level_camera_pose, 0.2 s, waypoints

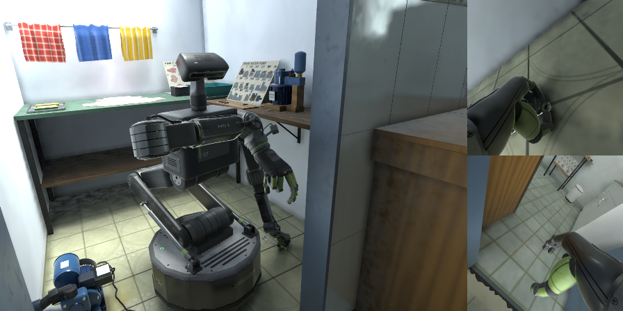R 123 376 755, 1 100 -1, 69 -1 -72, 71, tips 14 4 124, 23 90 125, 6 90 125, -9 40 66, -21 39 60. L 257 1031 1362, 0 100 2, -73 1 -69, 6, tips 18 -32 106, 18 -61 108, 7 -44 66, -9 -40 59, -21 -39 54. Base. Camera 1027, -1 32 95, 100 3 0
R531594439501600499569499428071t500500500i500500500m500500500r500500500l500500500 L564758591500600502427501431006t500500500i500500500m500500500r500500500l500500500 B500500500

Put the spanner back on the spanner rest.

R531594439501600499569499428072 L564756591500600501427501431000t500498498i500506498m500500498r500499498l500500499
